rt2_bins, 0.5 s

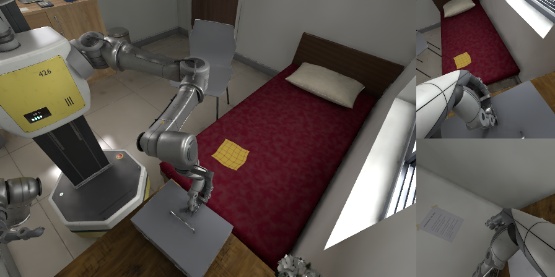R 613 -228 265, 84 51 17, 53 -85 -7, 104, tips 9 -10 133, 25 112 135, 7 113 135, -11 113 131. L 716 139 88, 28 -44 -85, 11 -87 48, 47, tips 14 -20 135, 25 -82 135, 8 -85 135, -11 -79 131. Camera 895 -61 698, -41 51 -75, 74 67 5

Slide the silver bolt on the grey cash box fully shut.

0 128 128 128 128 128 128 0 128 128 128 128 128 128 128 128 128 128 128 128 128 131 133 128 128 128 119 128 132 127 127 124 128 128 124 128 128 124 128
